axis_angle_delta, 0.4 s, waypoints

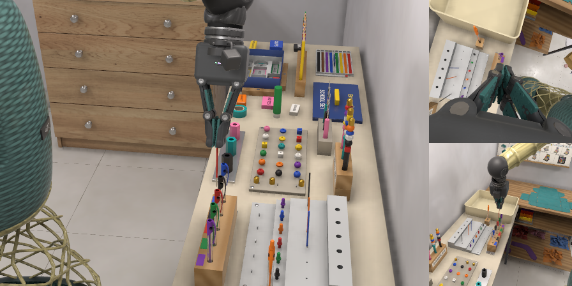R 575 -259 255, -7 -39 -92, -99 12 2, 1. Camera 598 -1084 744, -3 85 -52, 100 3 0

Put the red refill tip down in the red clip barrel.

position: 0.0 -0.1 -3.4; gripper: 0.0
